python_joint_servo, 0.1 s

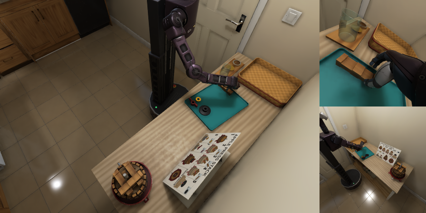R joints 43 17 -55 60 77 -57 -47, 514 -9 54, -13 5 -99, 35 94 0, 41, tips 12 13 104, 20 66 106, 5 66 105, -8 33 56, -18 33 50. Torso joints 771. Base. Camera 561 -950 1066, -32 42 -85, 81 58 -2
arm.servo_j([0.757, 0.302, -0.968, 1.039, 1.343, -0.999, -0.814])
arm.gripper.move(0.041)
arm.move_thumb(0.012, 0.013, 0.104)
arm.move_index(0.020, 0.066, 0.106)
arm.move_middle(0.005, 0.066, 0.105)
arm.move_ring(-0.008, 0.033, 0.056)
arm.move_little(-0.018, 0.033, 0.050)
torso.move(0.771)
base.move(0.000, 0.000, 0.000)

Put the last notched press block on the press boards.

arm.servo_j([0.745, 0.273, -0.961, 0.962, 1.355, -0.974, -0.880])
arm.move_thumb(0.012, 0.012, 0.104)
arm.move_ring(-0.008, 0.034, 0.055)
arm.move_little(-0.018, 0.033, 0.049)
